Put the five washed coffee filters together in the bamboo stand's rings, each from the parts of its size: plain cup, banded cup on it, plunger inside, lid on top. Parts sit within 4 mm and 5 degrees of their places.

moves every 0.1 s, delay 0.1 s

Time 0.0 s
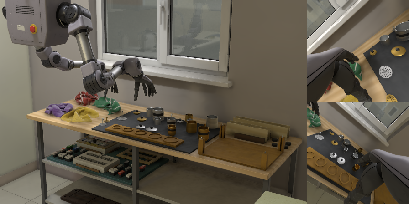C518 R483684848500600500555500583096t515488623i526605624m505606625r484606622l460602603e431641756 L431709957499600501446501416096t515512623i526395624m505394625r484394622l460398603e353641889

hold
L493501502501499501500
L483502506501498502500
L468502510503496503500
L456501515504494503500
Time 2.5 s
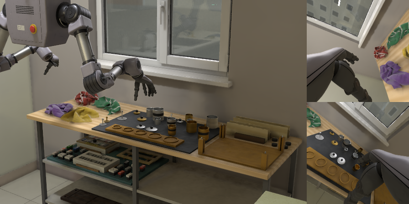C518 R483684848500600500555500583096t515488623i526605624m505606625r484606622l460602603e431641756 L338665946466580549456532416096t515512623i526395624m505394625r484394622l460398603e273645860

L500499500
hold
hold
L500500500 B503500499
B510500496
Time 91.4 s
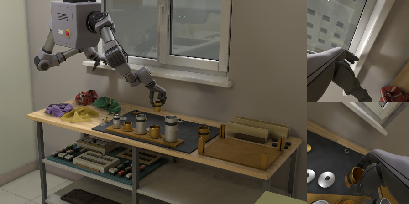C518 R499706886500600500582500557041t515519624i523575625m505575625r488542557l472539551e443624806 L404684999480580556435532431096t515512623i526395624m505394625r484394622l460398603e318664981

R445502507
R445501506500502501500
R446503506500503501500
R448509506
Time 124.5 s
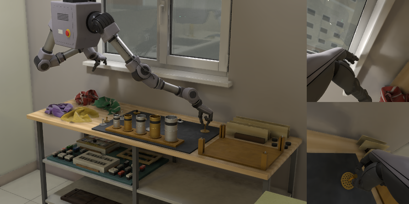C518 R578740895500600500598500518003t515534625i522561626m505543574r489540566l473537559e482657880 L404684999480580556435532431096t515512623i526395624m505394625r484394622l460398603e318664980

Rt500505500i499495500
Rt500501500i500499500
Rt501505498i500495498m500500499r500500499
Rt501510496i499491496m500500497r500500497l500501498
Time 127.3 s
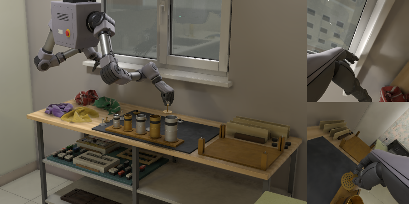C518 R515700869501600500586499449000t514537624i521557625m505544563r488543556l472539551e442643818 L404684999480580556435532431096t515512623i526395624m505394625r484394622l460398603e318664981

R466494484500510500500
R471500487500508500500
R478506490500506501500
R486510494500505501500
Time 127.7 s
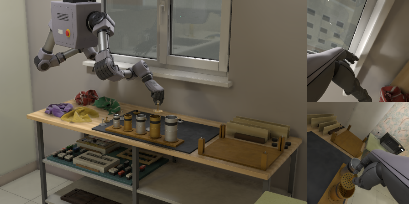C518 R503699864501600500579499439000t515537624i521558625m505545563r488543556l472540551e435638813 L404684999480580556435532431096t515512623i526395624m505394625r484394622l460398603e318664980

R494510497500504501500
R498507500
R500503500
hold
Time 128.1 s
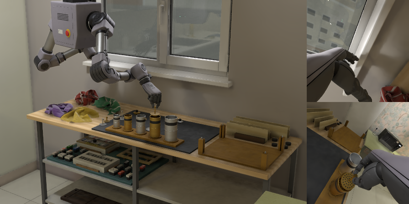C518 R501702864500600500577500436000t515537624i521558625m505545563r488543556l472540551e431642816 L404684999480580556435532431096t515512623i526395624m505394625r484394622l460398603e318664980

hold
R500503500
R500507500
R500511500
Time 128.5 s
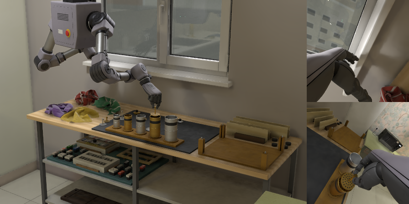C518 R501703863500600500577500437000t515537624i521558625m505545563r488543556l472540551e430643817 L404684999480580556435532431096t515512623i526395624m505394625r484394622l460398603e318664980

R500514500
R500517500
R500519500
R500519500
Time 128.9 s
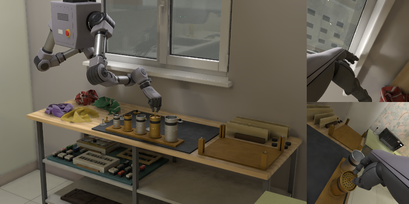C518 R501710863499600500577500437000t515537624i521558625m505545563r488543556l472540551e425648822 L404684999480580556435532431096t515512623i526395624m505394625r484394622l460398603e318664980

R500518500500500499500
R500518500
R500518500
R500514500
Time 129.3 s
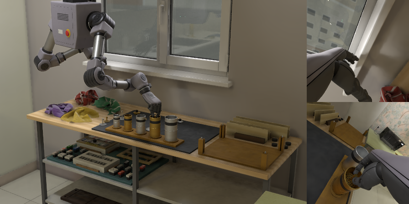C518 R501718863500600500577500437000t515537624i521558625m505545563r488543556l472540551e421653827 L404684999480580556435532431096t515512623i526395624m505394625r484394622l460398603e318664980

R500510499
R500505500
R500502500
hold
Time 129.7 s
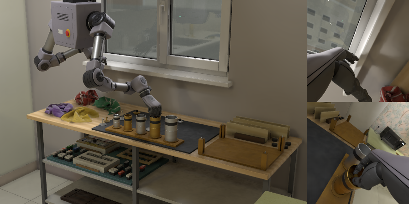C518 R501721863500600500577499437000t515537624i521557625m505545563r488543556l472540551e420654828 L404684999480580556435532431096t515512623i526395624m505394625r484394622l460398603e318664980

hold
Rt501505498i499494498
Rt499500500i500499500
Rt500499500i500501500
Ri500501500
Rt501499500i500501500
R500500500i500502500
Rt500498500i500503500
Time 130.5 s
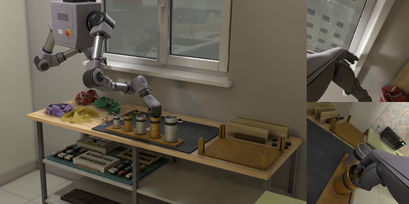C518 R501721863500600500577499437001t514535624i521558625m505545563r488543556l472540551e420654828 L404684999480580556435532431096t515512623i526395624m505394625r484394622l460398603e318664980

Rt500498500
Ri500504500
Rt500497500
R500494500t501496500
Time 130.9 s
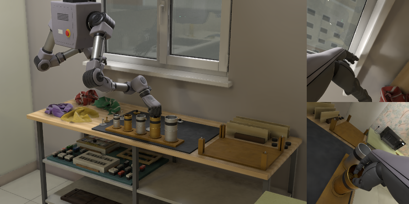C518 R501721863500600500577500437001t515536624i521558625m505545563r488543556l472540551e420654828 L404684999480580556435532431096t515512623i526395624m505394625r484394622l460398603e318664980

R500484500i501505501
R502473503
R505466509i500500501m500499503r500499503l500499502
R512472521i500498500m500498507r500498506l500499504
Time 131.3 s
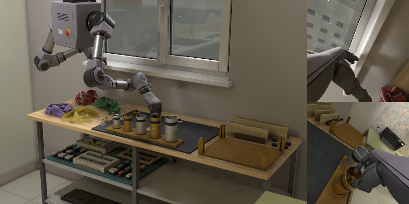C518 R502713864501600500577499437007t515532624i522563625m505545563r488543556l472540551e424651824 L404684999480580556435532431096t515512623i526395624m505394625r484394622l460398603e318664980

R520488534i500497500m500498507r500497507l500499504
R524505544m500500506r500499506l500499505
R525514548m500500505r500500504
R525518549l500499503
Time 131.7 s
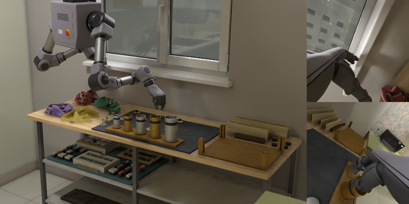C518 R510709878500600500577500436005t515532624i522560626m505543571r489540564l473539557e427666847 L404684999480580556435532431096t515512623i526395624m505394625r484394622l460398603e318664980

R525520548500500500500r500500502l500499502
R525520547r500500501
R526520547
R526519547
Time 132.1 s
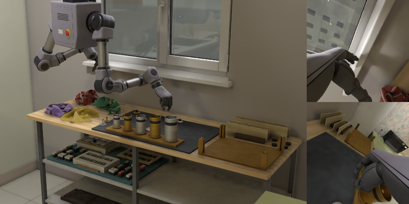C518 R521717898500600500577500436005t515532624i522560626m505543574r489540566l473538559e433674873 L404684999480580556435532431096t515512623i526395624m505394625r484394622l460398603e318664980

R525519547
R525519546
R525520546
R524520545
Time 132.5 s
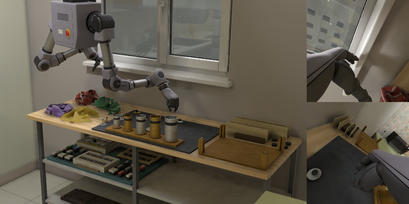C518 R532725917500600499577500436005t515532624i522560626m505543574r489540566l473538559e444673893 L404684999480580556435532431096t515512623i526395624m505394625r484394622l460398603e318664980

R523521544
R519521536
R513519523
R507515512
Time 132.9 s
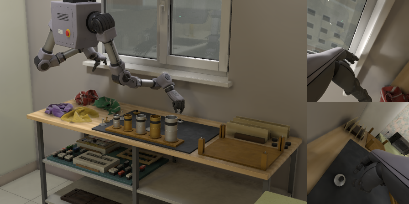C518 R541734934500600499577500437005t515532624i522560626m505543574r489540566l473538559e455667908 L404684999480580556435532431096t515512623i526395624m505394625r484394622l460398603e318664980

R502508504
R500503501
R500500500
hold
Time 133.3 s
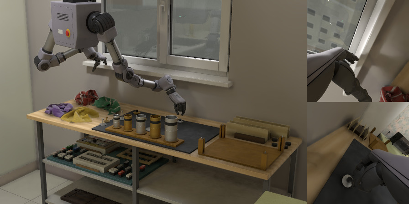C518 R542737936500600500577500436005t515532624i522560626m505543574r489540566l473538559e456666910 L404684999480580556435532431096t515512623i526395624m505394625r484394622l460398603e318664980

hold
R500504499t499498501i500503500
R500507500t500494501i501506500
R500509500t500492500i501508500
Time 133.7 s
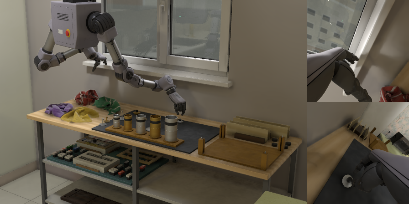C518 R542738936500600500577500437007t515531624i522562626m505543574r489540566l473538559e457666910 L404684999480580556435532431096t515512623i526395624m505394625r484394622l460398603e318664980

R500509500
R500509500
R500508500
R500509500
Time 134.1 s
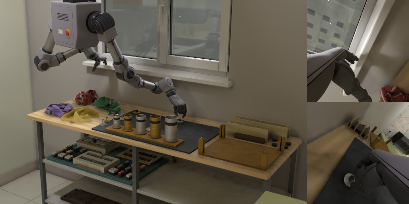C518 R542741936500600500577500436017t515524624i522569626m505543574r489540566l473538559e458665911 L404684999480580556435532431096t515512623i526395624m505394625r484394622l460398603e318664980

R500509500
R501508500
R501507500501500500500
R500505499
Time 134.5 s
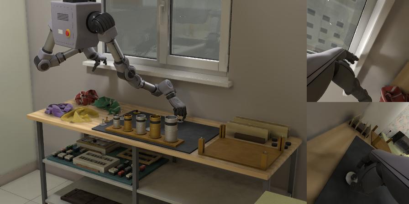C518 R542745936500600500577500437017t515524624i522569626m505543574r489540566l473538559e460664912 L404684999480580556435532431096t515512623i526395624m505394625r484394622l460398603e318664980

hold
hold
hold
Rt500501500i500498500
Rt500504500i500495500
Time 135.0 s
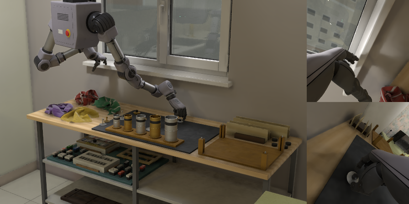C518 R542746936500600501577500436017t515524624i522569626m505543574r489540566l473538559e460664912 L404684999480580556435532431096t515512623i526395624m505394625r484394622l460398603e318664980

hold
Rt500504500i500495500
Rt500503500i500495500
Rt500503500i500495500
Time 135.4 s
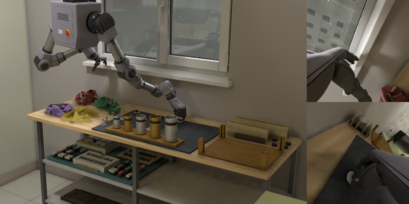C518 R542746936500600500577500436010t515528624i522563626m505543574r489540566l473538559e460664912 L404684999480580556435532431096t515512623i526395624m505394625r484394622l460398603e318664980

Rt500503500i500494500
Rt500503500i500494500
Rt500501500i500497499
Rt500507498i499492496m500500499r500500498l500500499
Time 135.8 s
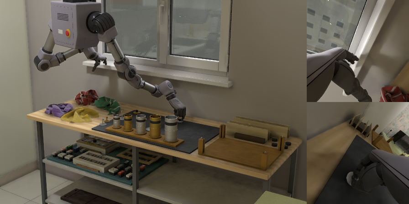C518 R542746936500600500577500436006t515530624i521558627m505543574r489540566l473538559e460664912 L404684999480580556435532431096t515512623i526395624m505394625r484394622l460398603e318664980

Rt501513496i499488494m500500497r500500497l500500497
Rt502514496i499487495r500500497
R500499500t503514496m500500497r500500497l500500498
R500497501m500500497r500500497l500500498
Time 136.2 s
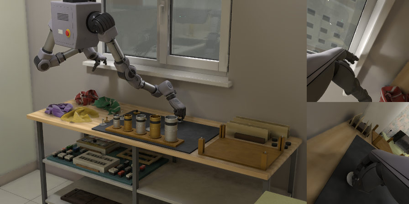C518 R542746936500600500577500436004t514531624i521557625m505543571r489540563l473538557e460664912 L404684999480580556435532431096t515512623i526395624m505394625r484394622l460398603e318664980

R500494500m500500497r500500497l500500498
R500489500i499487495m500500497r500500497l500500498
R500485500
R500481501m500500497r500501497l500501498
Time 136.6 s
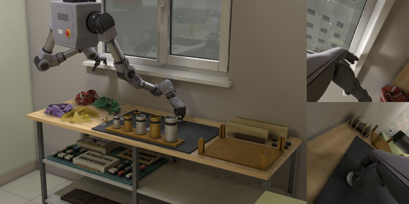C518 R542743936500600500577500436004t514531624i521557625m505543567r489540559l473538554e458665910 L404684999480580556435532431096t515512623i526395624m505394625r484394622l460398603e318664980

R500481500499500500500
R500485500t504513496m500500497l500501498
R500490500m500501498r500501499
R500495500
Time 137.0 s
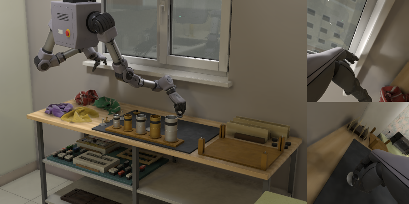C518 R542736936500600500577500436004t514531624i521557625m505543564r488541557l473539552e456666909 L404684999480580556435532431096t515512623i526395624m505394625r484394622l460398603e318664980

R500498500m500501499r500502499l500501499
hold
hold
B498503500
B494511500
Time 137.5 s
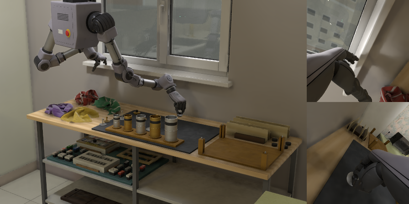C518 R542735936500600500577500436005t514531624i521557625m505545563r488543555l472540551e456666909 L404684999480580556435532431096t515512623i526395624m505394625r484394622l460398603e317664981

B487522500
B479534500
B473543500
B469550500
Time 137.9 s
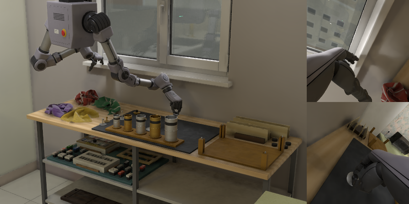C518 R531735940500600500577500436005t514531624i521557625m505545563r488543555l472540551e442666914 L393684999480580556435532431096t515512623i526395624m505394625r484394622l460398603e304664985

B467554500
B466556500
B467554500
B470549500
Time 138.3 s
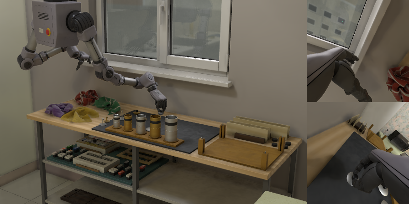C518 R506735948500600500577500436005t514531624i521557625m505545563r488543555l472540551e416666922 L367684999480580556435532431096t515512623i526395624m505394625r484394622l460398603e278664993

B474542500
B479534500
Rt505513496 B486523500
B494511500
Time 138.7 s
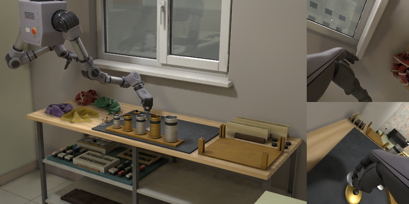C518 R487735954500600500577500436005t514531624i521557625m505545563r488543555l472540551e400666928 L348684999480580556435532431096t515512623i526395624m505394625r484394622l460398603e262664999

hold
hold
hold
hold
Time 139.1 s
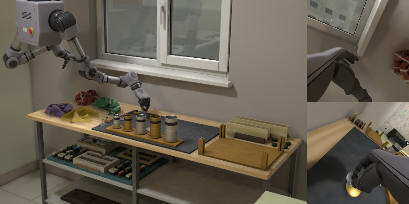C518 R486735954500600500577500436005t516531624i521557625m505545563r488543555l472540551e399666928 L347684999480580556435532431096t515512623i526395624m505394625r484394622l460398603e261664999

hold
hold
R500496500
R499491499
R496486494500496500500
